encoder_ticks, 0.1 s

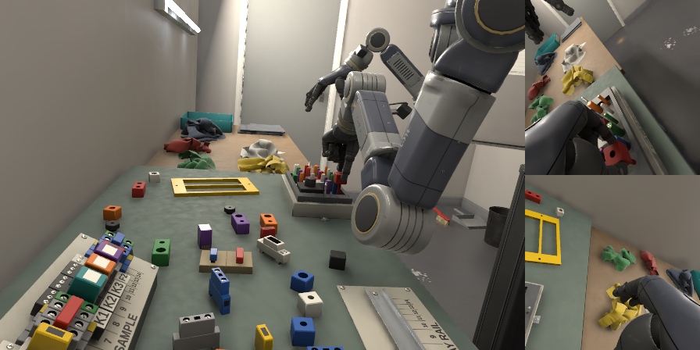R joints 92 52 -60 122 60 -95 8, 382 -371 1074, 0 0 -100, 100 0 0, 96, tips 15 -12 123, 21 106 124, 4 106 125, -13 107 122, -28 104 102. L joints -8 18 -52 112 16 -85 1, 282 -125 949, 0 0 -100, -40 92 0, 11, tips 15 -28 124, 15 -64 125, 7 -44 63, -10 -43 56, -22 -42 51. Torso joints 649. Base. Camera 183 762 1179, 31 -91 -28, -94 -34 8
3099,2644,1367,3436,2731,970,2133,96,15,-12,123,21,106,124,4,106,125,-13,107,122,-28,104,102,1961,2252,1453,3325,2232,1080,2059,11,15,-28,124,15,-64,125,7,-44,63,-10,-43,56,-22,-42,51,649,0,0,2048

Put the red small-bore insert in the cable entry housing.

3099,2644,1367,3435,2731,970,2133,96,15,-12,123,21,106,124,4,106,125,-13,107,122,-28,104,102,1963,2244,1451,3320,2227,1090,2054,0,15,-30,124,16,-62,125,7,-44,63,-11,-43,55,-21,-42,50,649,0,0,2048
